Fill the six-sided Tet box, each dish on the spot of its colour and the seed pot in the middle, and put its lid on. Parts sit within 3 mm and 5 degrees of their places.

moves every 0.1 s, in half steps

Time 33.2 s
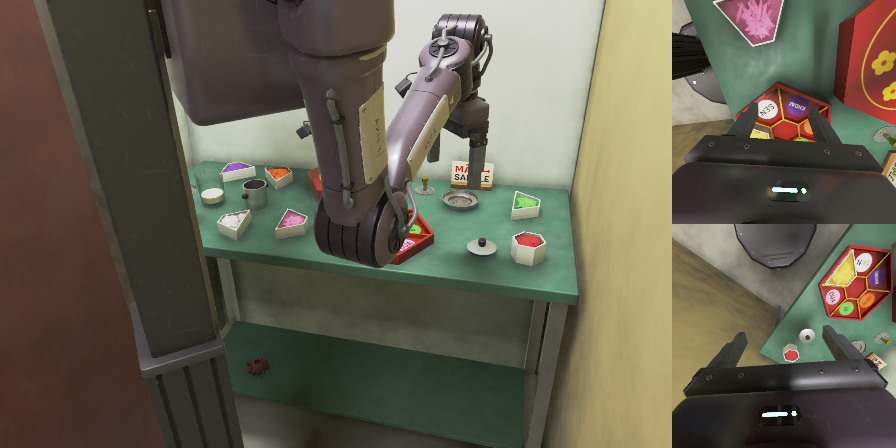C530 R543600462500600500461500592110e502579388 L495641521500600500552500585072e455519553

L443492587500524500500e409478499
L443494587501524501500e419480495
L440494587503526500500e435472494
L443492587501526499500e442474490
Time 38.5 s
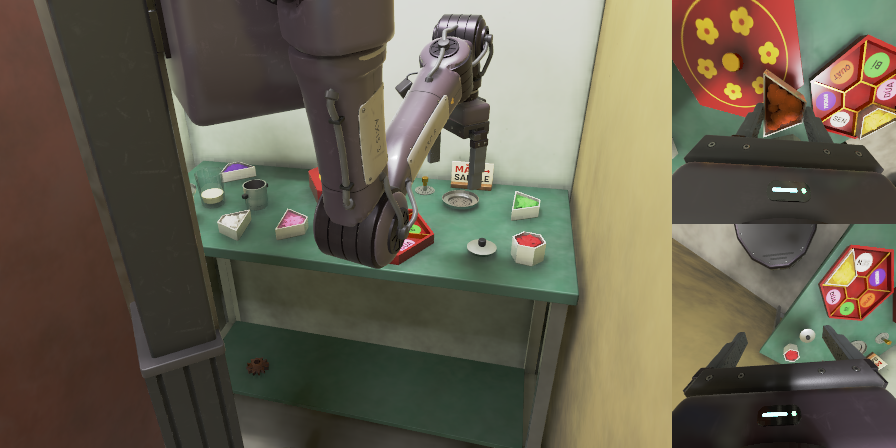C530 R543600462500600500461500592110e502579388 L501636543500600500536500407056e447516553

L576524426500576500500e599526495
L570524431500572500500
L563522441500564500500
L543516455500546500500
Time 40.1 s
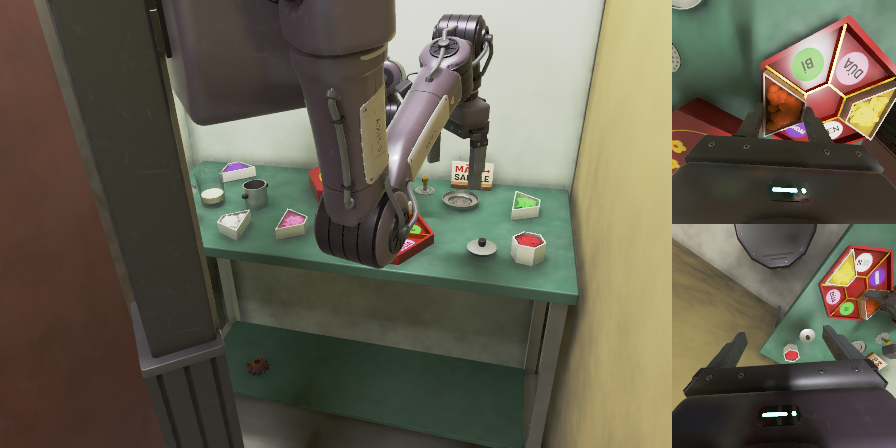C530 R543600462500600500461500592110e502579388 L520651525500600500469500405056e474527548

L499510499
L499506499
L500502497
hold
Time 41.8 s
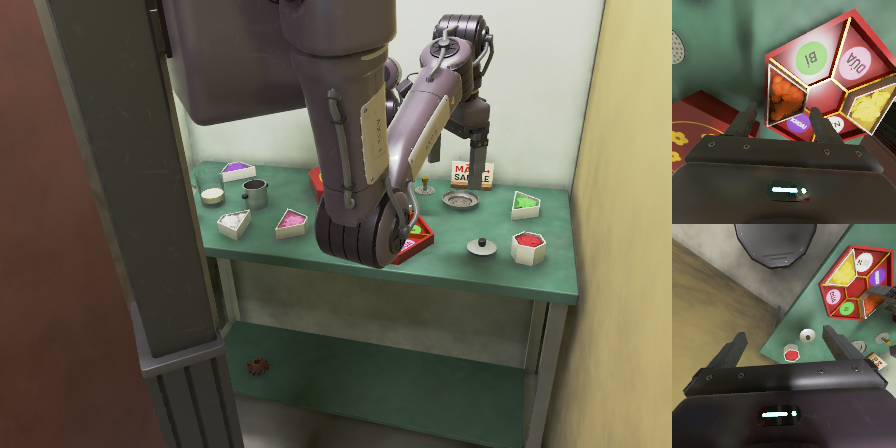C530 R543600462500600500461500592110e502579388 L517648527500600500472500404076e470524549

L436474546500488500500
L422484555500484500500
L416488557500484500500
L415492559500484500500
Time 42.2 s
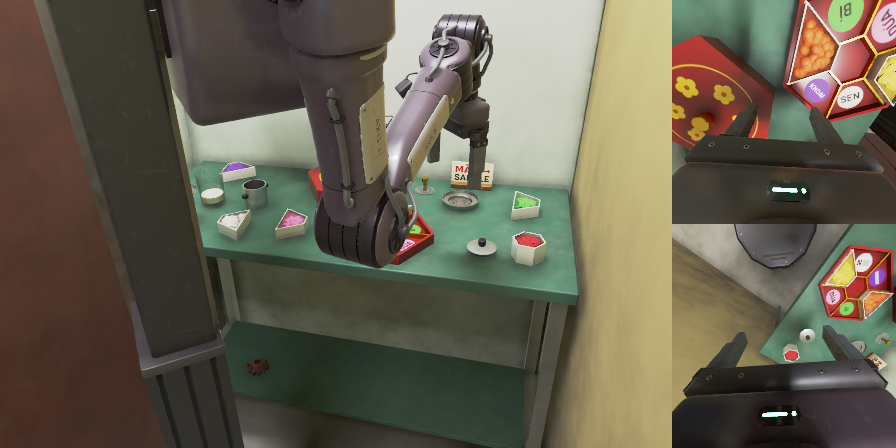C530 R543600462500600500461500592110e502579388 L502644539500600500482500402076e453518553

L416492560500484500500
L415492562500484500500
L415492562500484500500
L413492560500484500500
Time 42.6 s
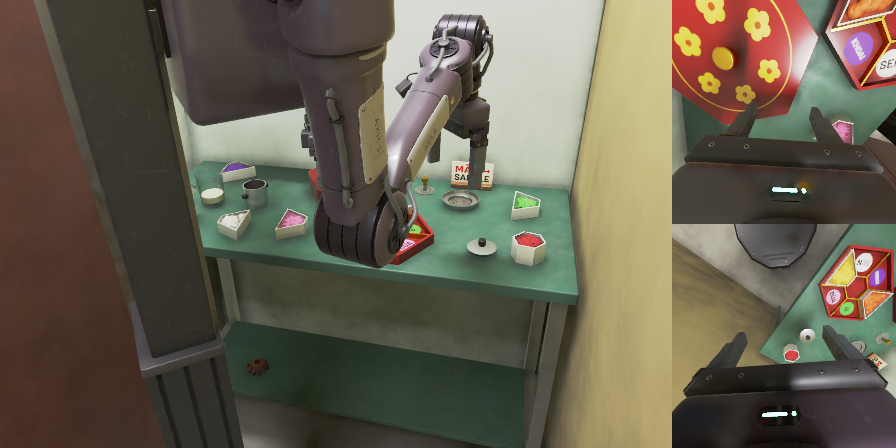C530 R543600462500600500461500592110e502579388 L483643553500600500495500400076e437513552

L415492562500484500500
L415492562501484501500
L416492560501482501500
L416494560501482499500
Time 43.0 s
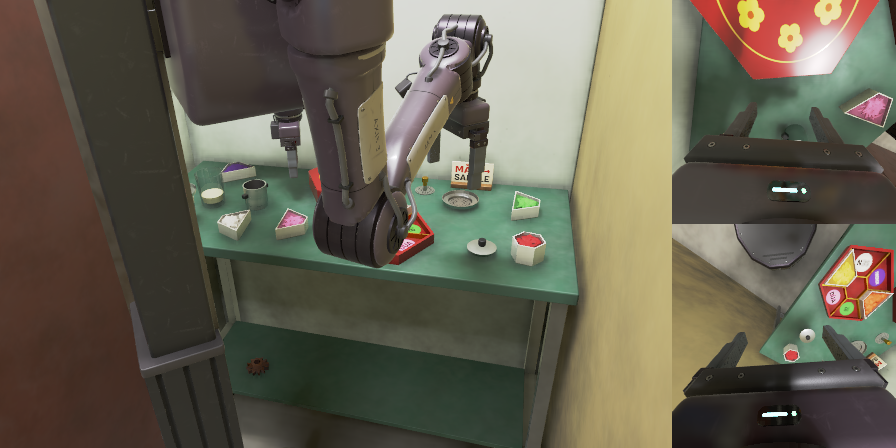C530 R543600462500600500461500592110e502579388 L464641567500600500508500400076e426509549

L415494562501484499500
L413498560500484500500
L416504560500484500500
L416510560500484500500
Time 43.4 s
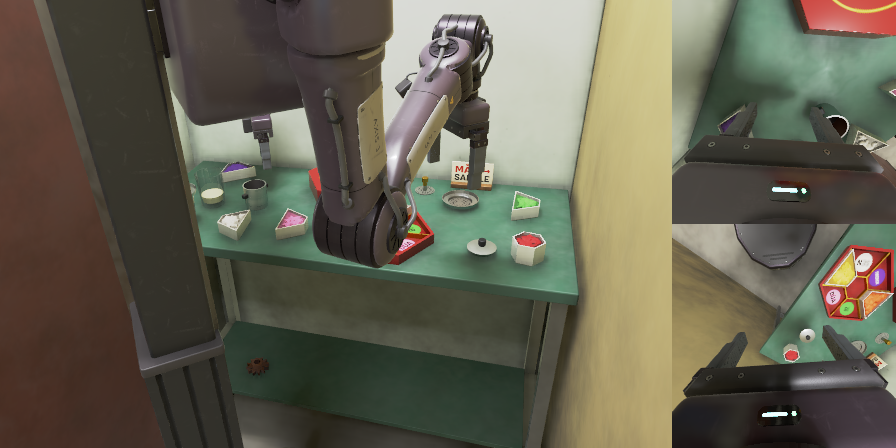C530 R543600462500600500461500592110e502579388 L445641581500600500520500402076e423507547

L416516560501484501500
L420518556501484501500
L432518550501486499500
L446514539501490499500
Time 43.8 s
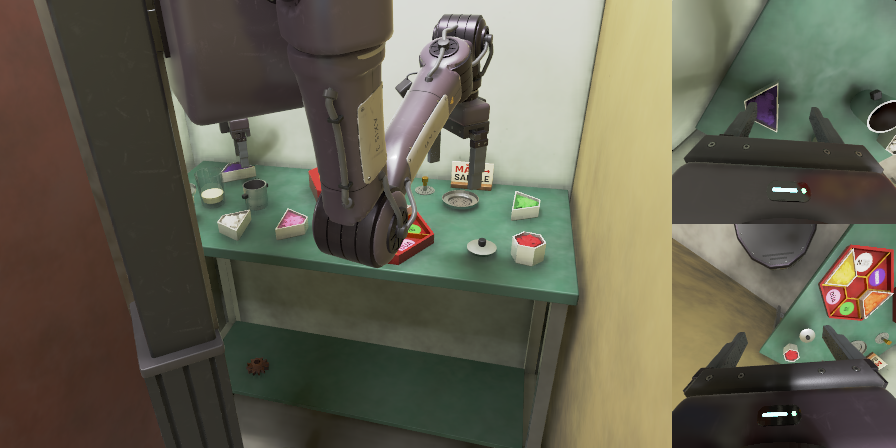C530 R543600462500600500461500592110e502579388 L428646593500600500531500405076e428512549

L462508524501494501500
L479504510501496501500
L491500503
hold
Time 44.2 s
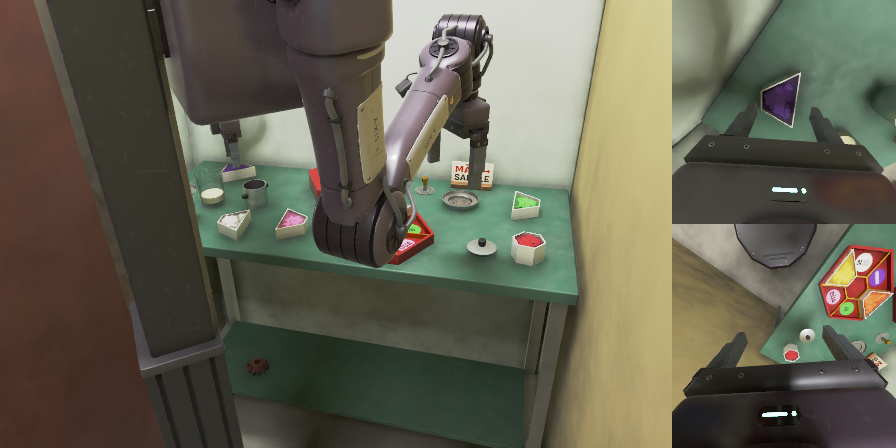C530 R543600462500600500461500592110e501579388 L423647597500600500535500406076e430515550

L500496497
hold
L500502500
L503510506
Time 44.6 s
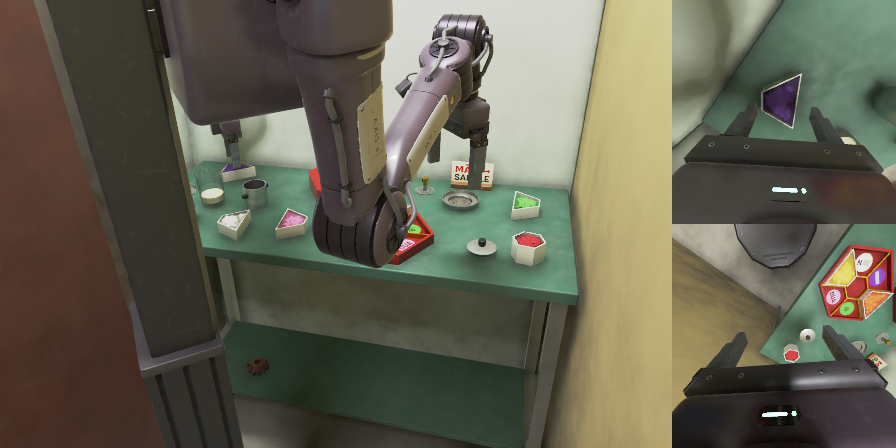C530 R543600462500600500461500592110e502579388 L423648598500600500535500406076e431516550

L504518507
L501524501e513536496
L500524497
L496520496
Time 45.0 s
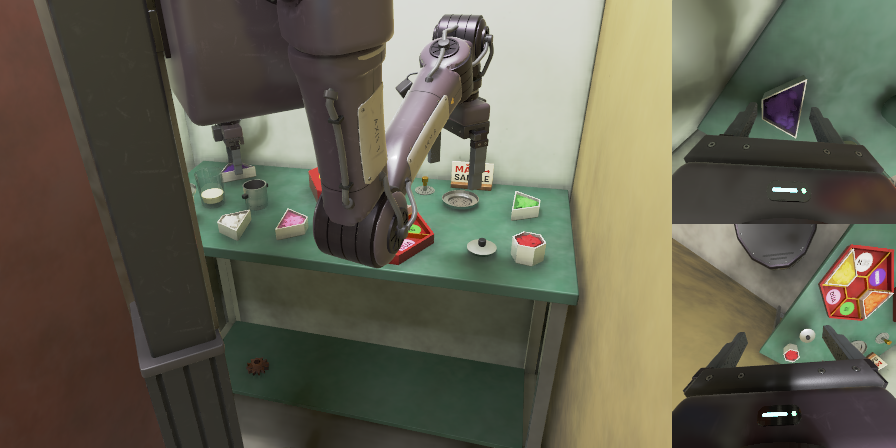C530 R543600462500600500461500592110e502579388 L424654599500600500535500406076e433522549

L500512497
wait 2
L500496497
hold
L500496497500500500476
hold
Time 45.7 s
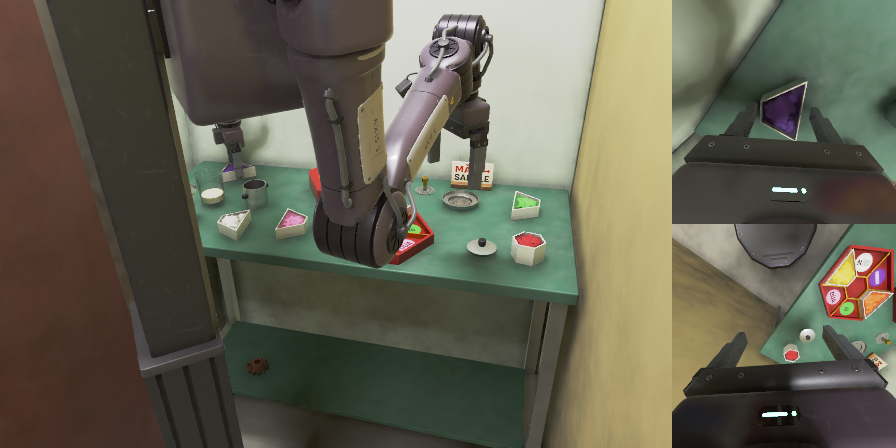C530 R543600462500600500461500592110e502579388 L424655599500600500535500406076e434524549

hold
hold
hold
hold
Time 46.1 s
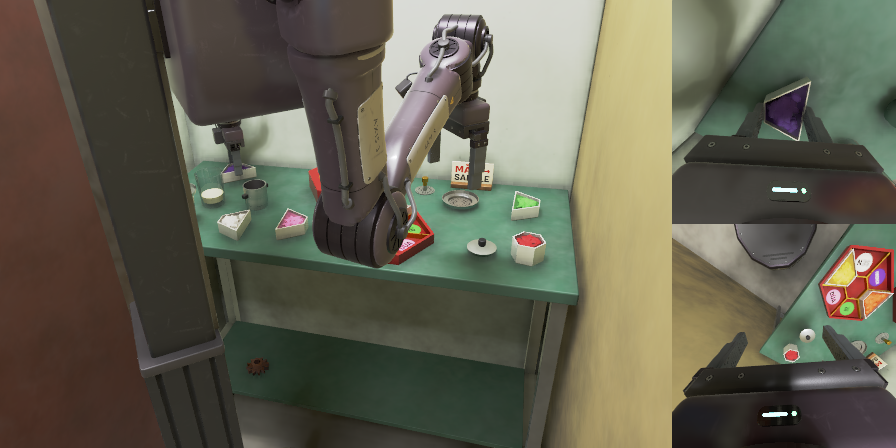C530 R543600462500600500461500592110e502579388 L424655599500600500535500406056e434524549

L500492497
L501480496500496500500
L509464489500486500500
L521450476501472499500
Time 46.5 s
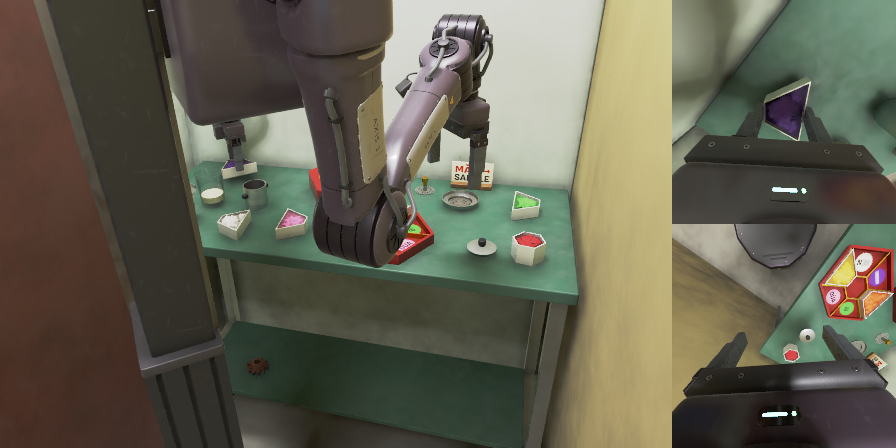C530 R543600462500600500461500592110e502579388 L425650598500600500542500409056e432519549

L537442461501454499500
L553444445499436499500
L563450435497422500500
L568460433499416499500
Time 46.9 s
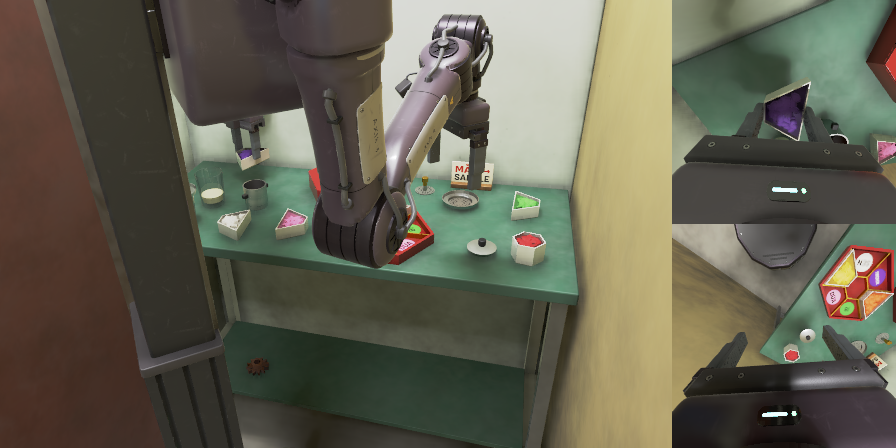C530 R543600462500600500461500592110e502579388 L437639586500600500581500441056e422506547

L571472433500414500500
L570484431500412500500
L571492430499412499500
L571496430499412499500
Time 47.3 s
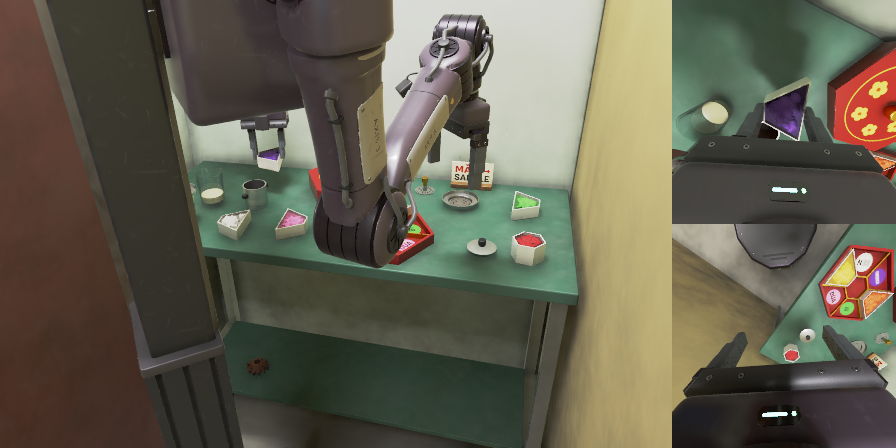C530 R543600462500600500461500592110e502579388 L453636571500600500600500504056e419503546

L571500430500410500500
L571502430500412500500
L571502430499412499500
L571504430499410499500
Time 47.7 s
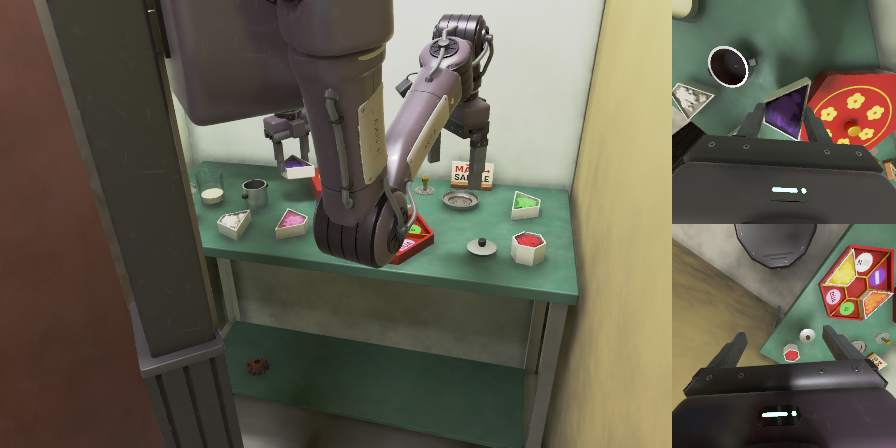C530 R543600462500600500461500592110e502579388 L469637556500600500576500565056e423506548

L570506431500410500500
L570506431500412500500
L571506430500412500500
L571508430499410499500e561532513
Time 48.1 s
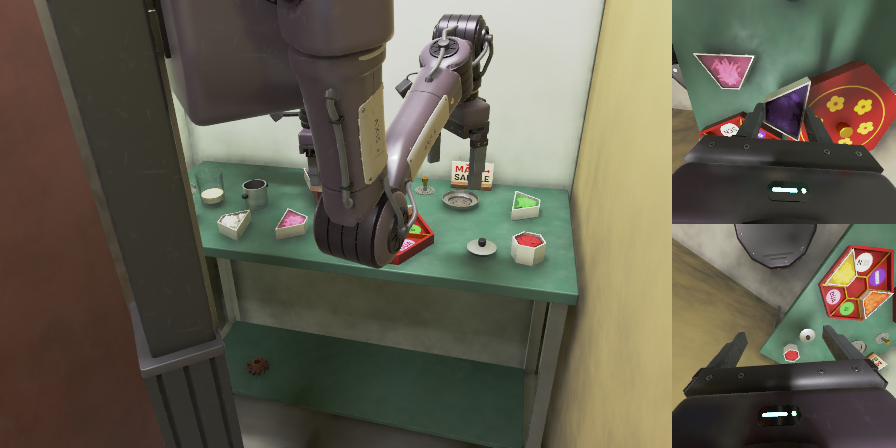C530 R543600462500600500461500592110e502579388 L485639542500600500519500598056e433513551

L568508430499410499500
L571506433500412500500
L566510433499416501500
L561512440500422500500
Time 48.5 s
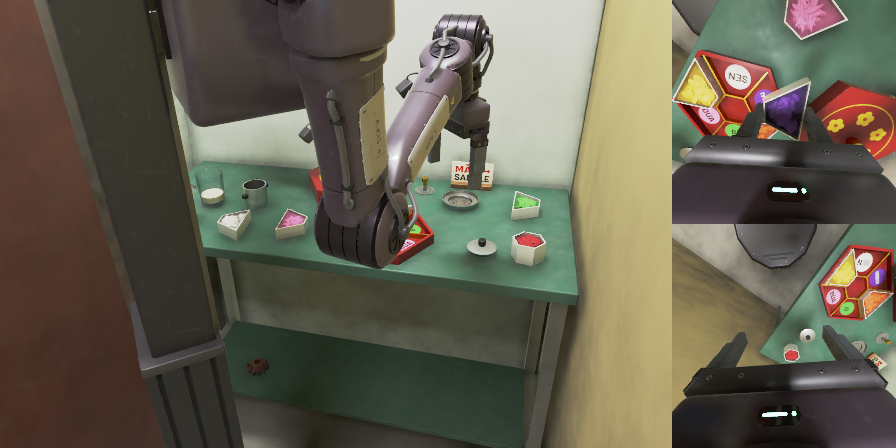C530 R543600462500600500461500592110e502579388 L500641528500600500456500590056e447521552

L547512451500438500500
L531510466500458500500
L516506482501476499500
L504500493501490499500
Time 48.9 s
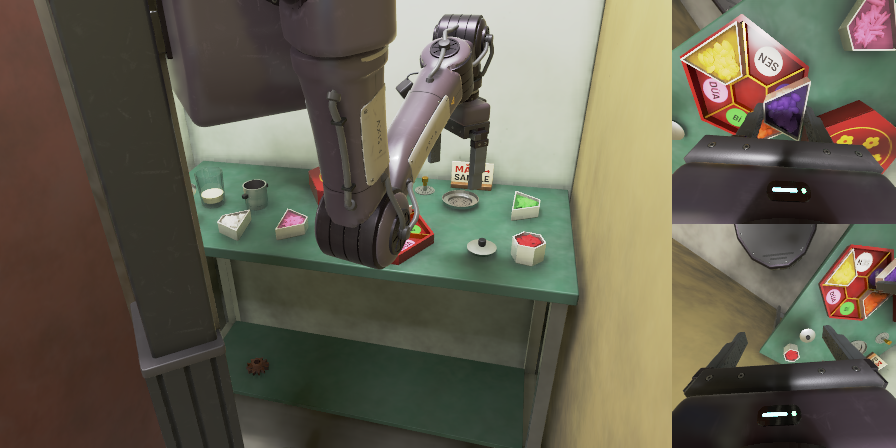C530 R543600462500600500461500592110e502579388 L506643522500600500433500574056e455527551

L499498496
hold
hold
L500506497
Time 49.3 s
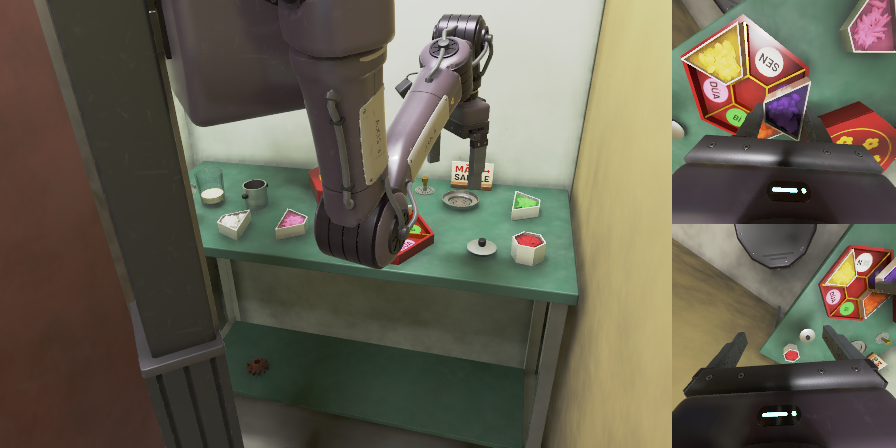C530 R543600462500600500461500592110e502579388 L506644521500600500433500574056e455527551

L497514497500498500500
L496522496
L497524497
L499524499
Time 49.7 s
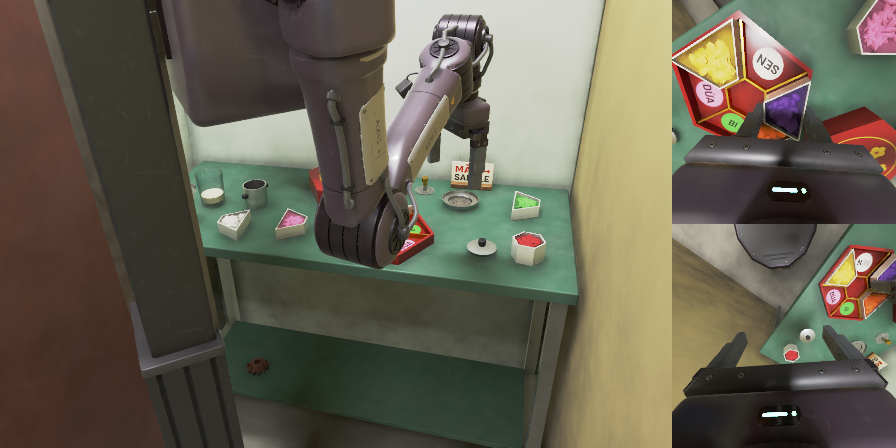C530 R543600462500600500461500592110e502579388 L506649521500600500432500573056e457530550

L500520497
L499516496
L499510496
L499506499
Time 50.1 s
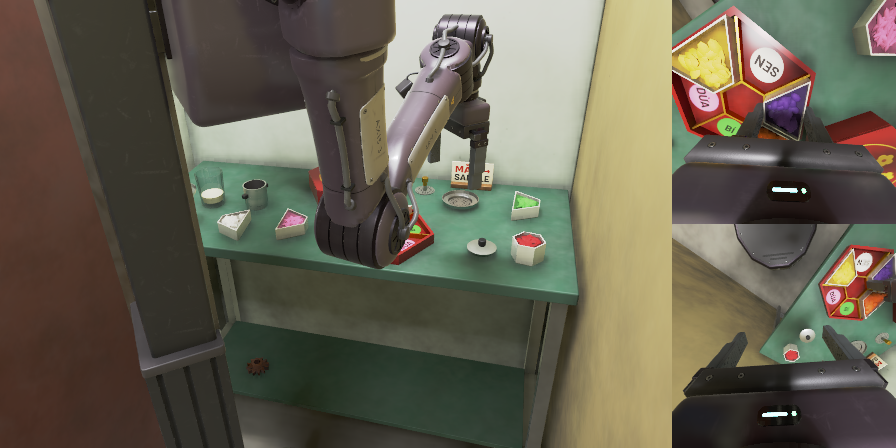C530 R543600462500600500461500592110e502579388 L506653521500600500432500573056e458532549

L499502499
L499500499
hold
hold
L499500499500500500516
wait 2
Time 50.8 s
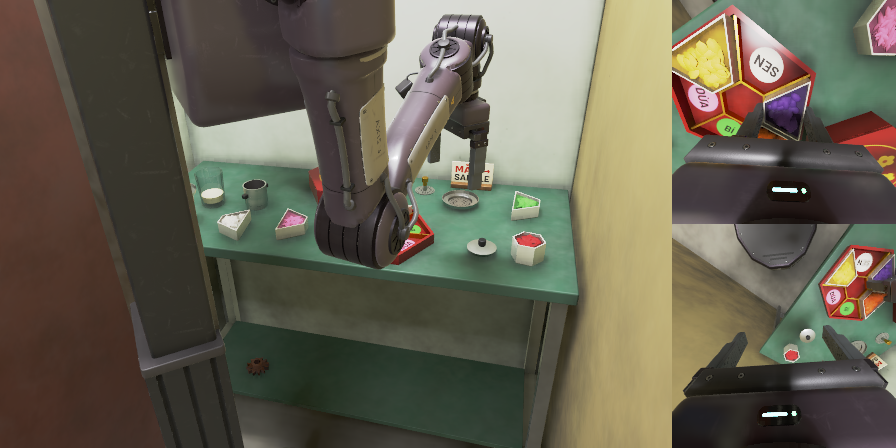C530 R543600462500600500461500592110e502579388 L506653521500600500432500573056e458532549

hold
hold
hold
L499492496
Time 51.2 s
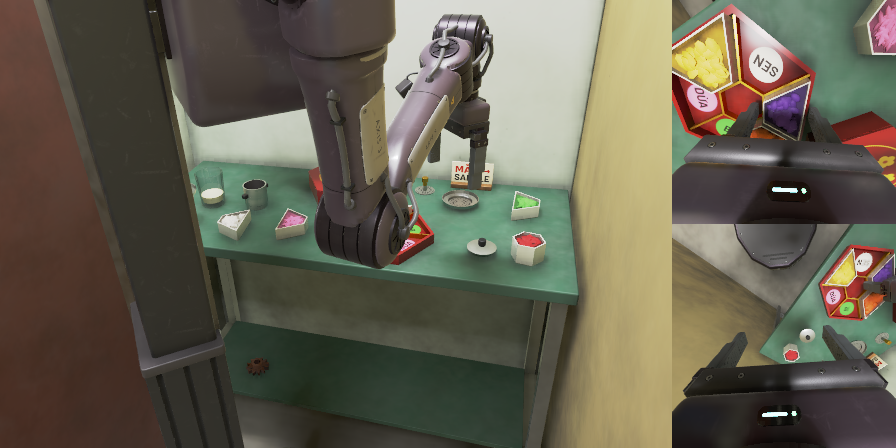C530 R543600462500600500461500592110e502579388 L506653521500600500432500574072e458532549

L496482496e501488504
L484472493500496500500
L468468487500492500500
L444472480500488500500
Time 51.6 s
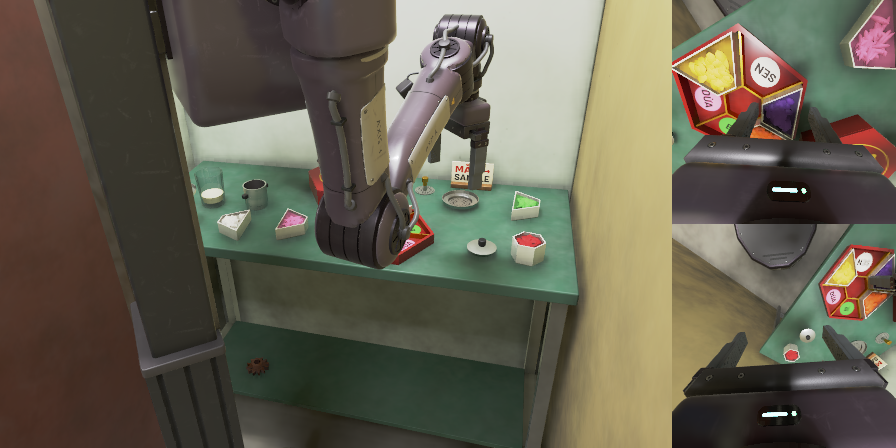C530 R543600462500600500461500592110e502579388 L501647519500600500429500571072e455528550

L420482475500482500500
L404494474500476500500
L397500475500474500500
L394500484500474500500
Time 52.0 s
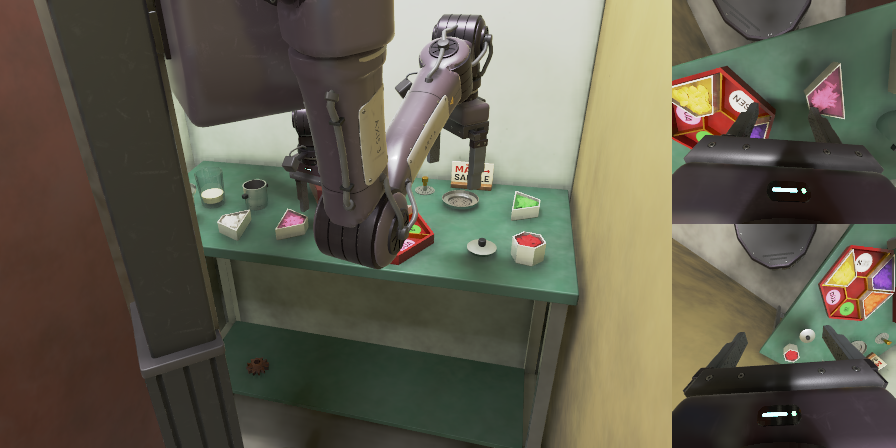C530 R543600462500600500461500592110e502579388 L480646514500600500418500557072e441523551

L394500492500474500500
L394502501500474500500
L394502512500474500500
L395502522500474500500
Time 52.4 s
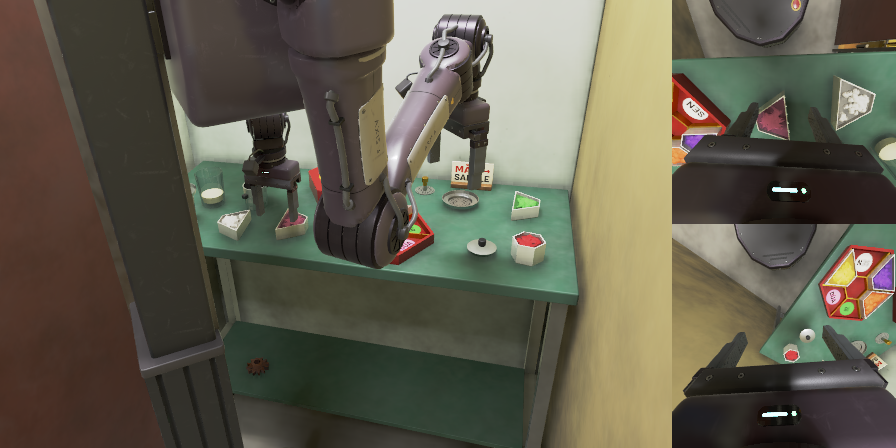C530 R543600462500600500461500592110e502579388 L457647516500600500408500539072e429515549

L398502530500474500500
L404500533501476499500
L415500533501480499500
L432500528500484500500
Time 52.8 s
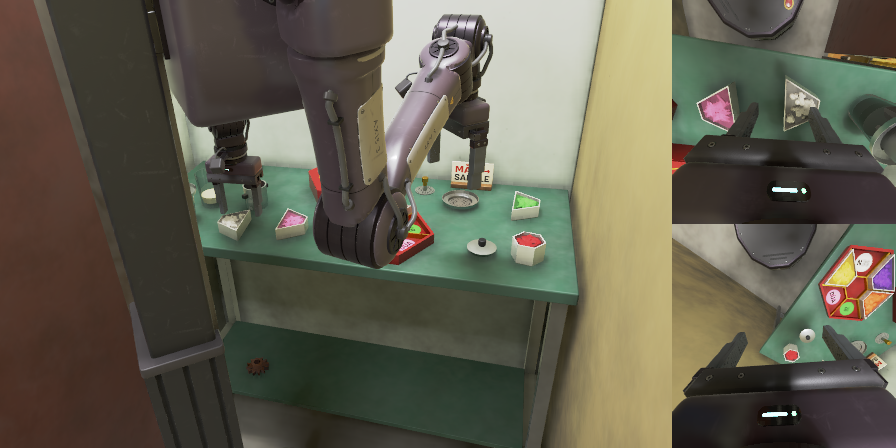C530 R543600462500600500461500592110e502579388 L437647524500600500403500523072e423507547

L455500519500488500500
L476500510500494500500
hold
L497498500
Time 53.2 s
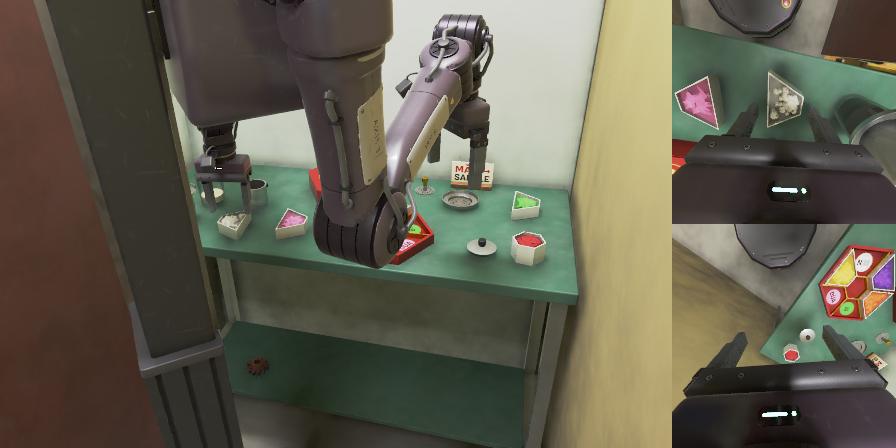C530 R543600462500600500461500592110e502579388 L432647526500600500402500519072e422505547

L499498499
hold
L499510499
L497526497
L499534496500498500500
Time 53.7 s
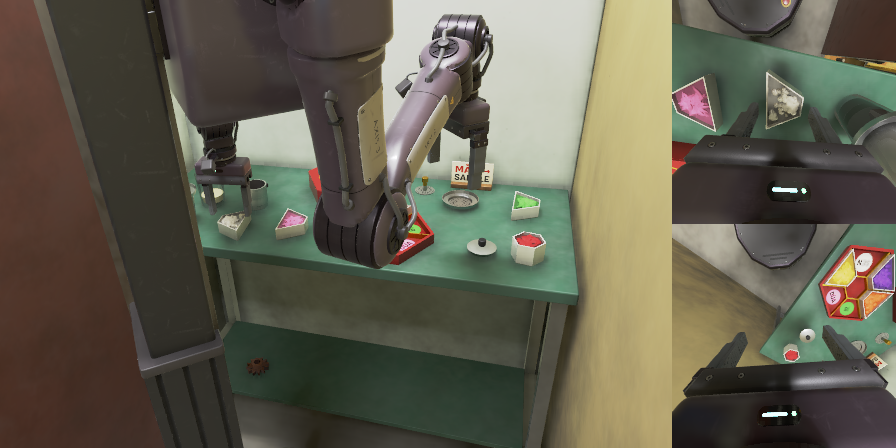C530 R543600462500600500461500592110e502579388 L432650526500600500402500519072e423508547

L500530497
L499520499
hold
hold
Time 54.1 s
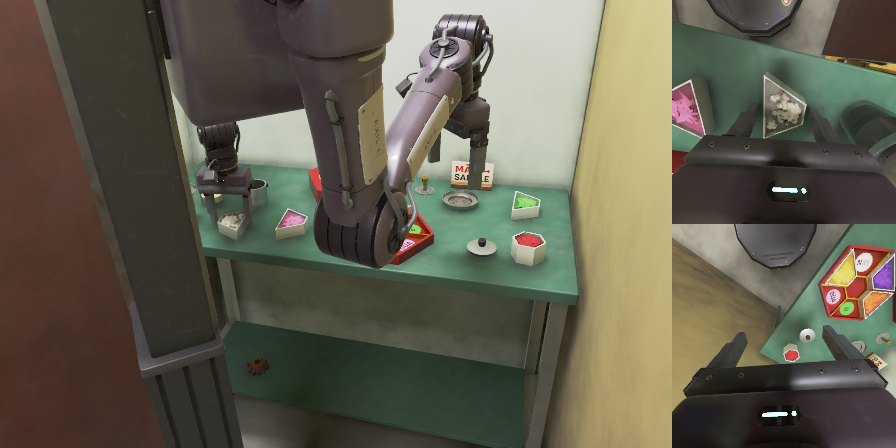C530 R543600462500600500461500592110e502579388 L432655526500600500402500518072e425513548

hold
L500498497500500500480
hold
hold
hold
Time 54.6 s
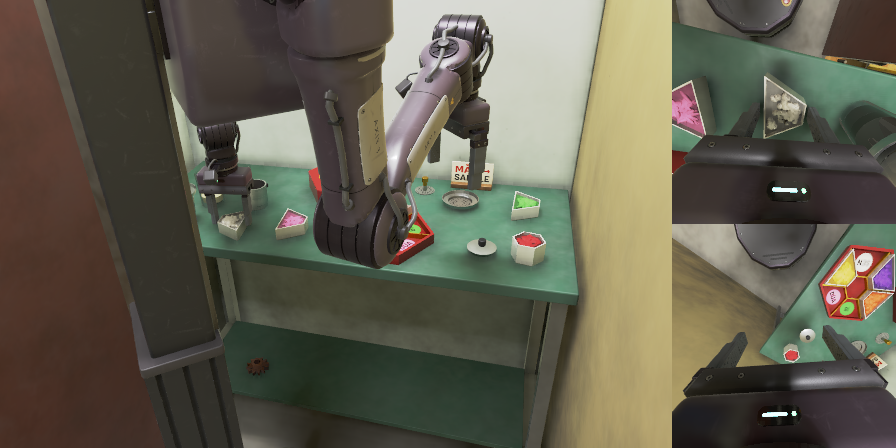C530 R543600462500600500461500592110e502579388 L432655526500600500402500518061e425512548

hold
hold
L499490499
L499472499
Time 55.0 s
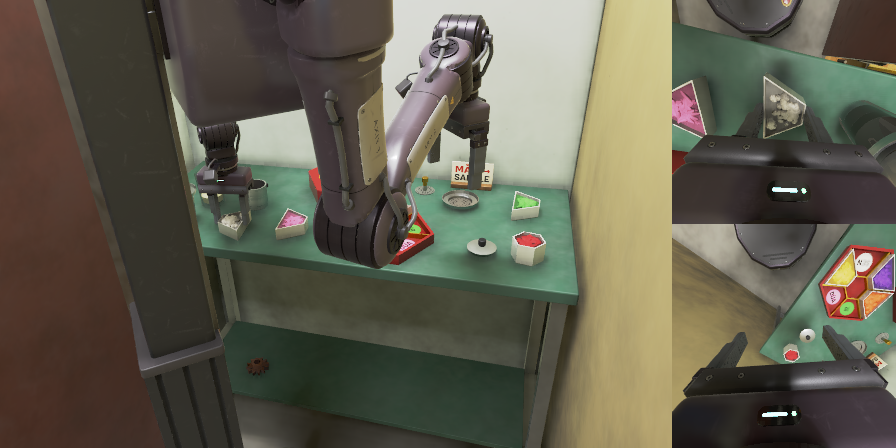C530 R543600462500600500461500592110e502579388 L432654526500600500402500518056e425512548

L500446497
L499422496e459426481
L499420496
L499438496
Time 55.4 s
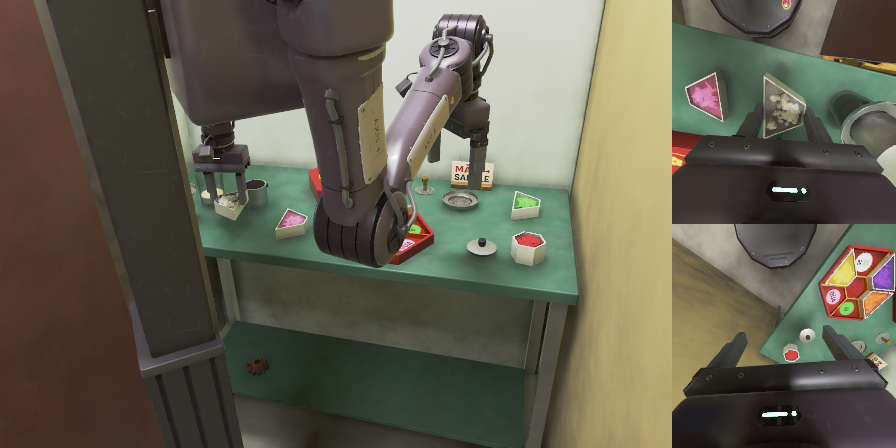C530 R543600462500600500461500592110e502579388 L432640526500600500402500518056e417498544

L499462499
L500484500
hold
hold
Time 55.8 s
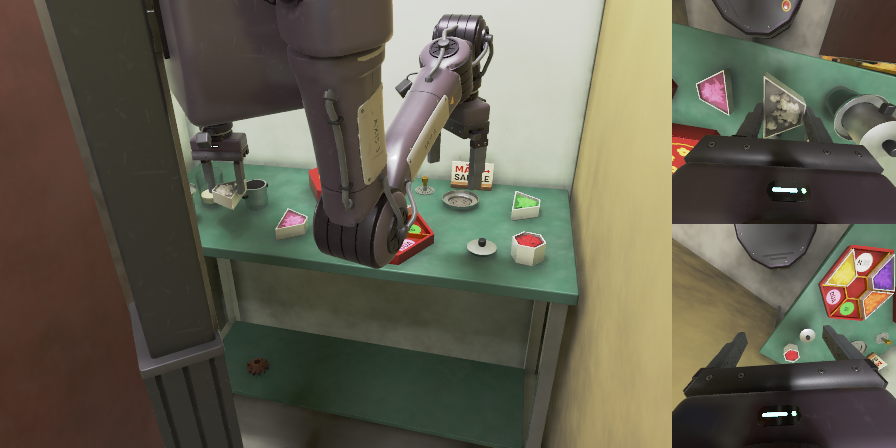C530 R543600462500600500461500592110e502579388 L432635526500600500402500518056e415493542

hold
B502499496
B507496484
B513492467
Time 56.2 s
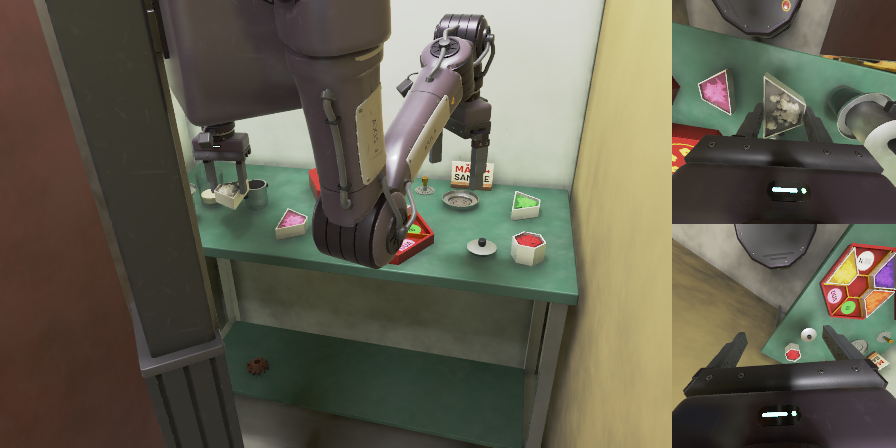C530 R544600460500600500463500593110e502579387 L435635526501600500402501520056e419493543

B519487451
B524484440
B527483435
B527483436
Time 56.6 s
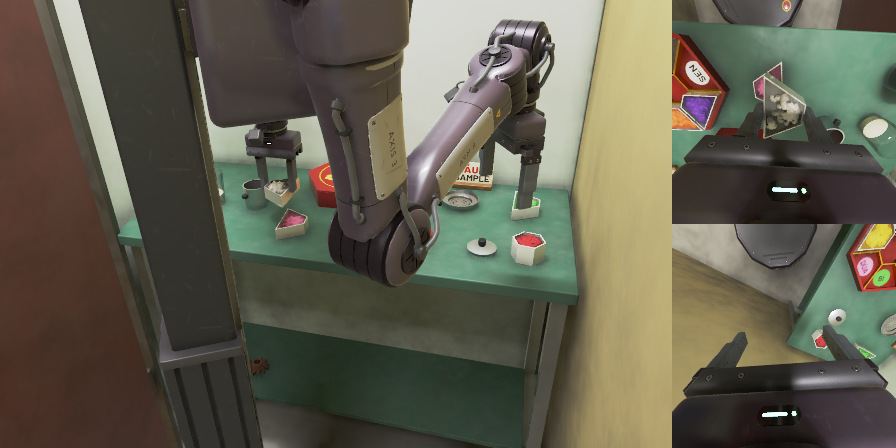C530 R562600442500600500480500598110e507579378 L466635526500600500407500537056e452493546

B524484441
B519487451
B513491464
B507496482
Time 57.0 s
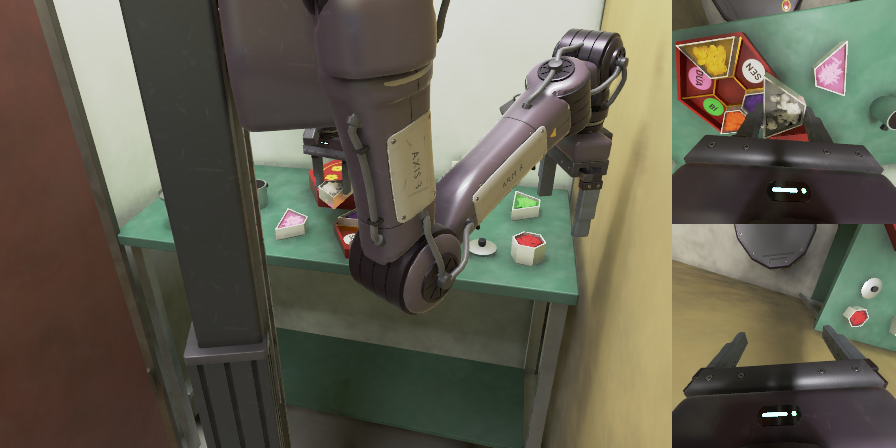C530 R575601423500600500495500600110e511579368 L493635521500600500414500550056e482493543

hold
hold
hold
L501498496
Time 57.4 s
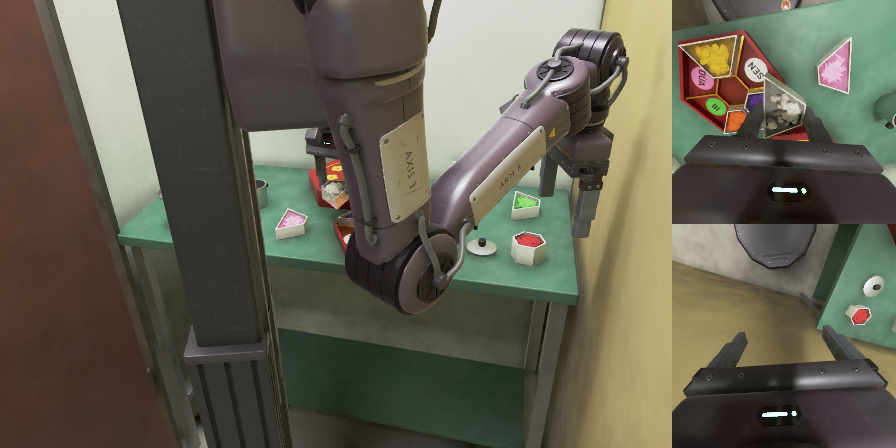C530 R574600424500600500495500600110e511579368 L493635522500600500414500551056e483493543

hold
hold
hold
hold
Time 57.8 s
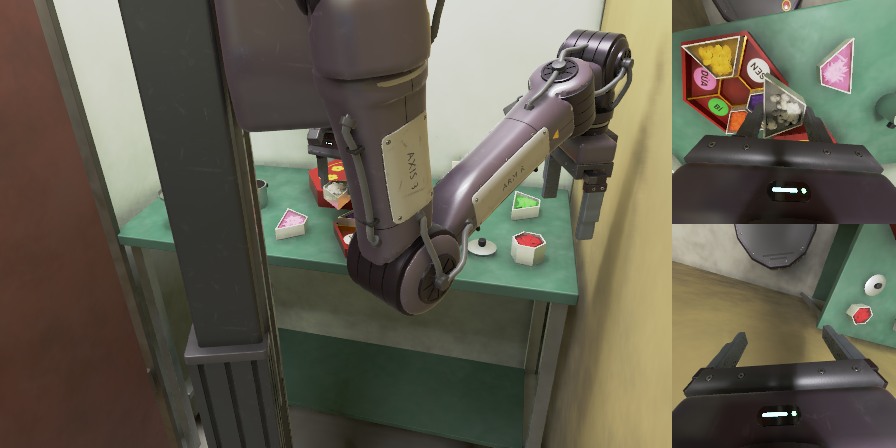C530 R575601423500600500496500600110e511579368 L494635521500600500414500551056e483493543

hold
L499498499500502500500
L500498494500510500500
L503500492500522500500
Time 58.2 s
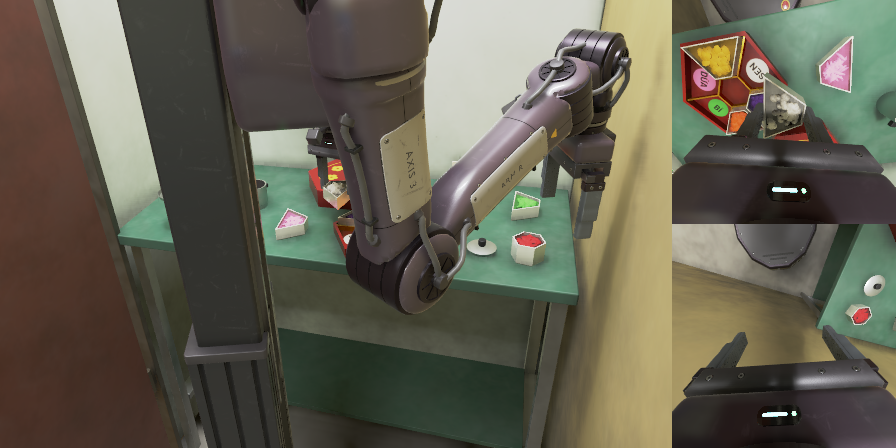C530 R575600423500600500496500600110e511579368 L494635521500600500416500554056e483493543

L503504489501542499500
L504506484501562499500
L507508482500576500500
L509508480501582501500
